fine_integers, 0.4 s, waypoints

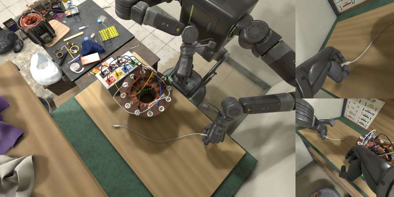R 303 153 153, -12 32 -94, 94 34 0, 14, tips 18 27 107, 17 67 108, 6 43 74, -10 40 66, -22 39 60. L 416 400 35, 9 -12 -99, -82 -58 0, 1, tips 18 -34 106, 19 -56 108, 7 -45 63, -10 -43 56, -22 -42 51. Base. Camera 687 294 832, -23 -29 -93, -74 67 -2
30341,15285,15294,-16306,-23274,-2877,1375,1760,2665,10666,1711,6745,10810,631,4335,7423,-1021,4026,6620,-2155,3888,5965,41555,39971,3502,27235,-14111,2143,132,1782,-3421,10613,1873,-5564,10765,652,-4541,6256,-982,-4316,5598,-2204,-4200,5129,0,0,0

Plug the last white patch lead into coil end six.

30294,15292,15307,-16314,-23280,-2904,1400,1754,2651,10666,1683,6734,10808,629,4313,7357,-1026,4039,6562,-2129,3884,5970,37593,37634,1765,27210,-14144,1965,47,1771,-3522,10562,1923,-5322,10616,652,-4442,6356,-982,-4316,5697,-2175,-4201,5136,6,-13,-2
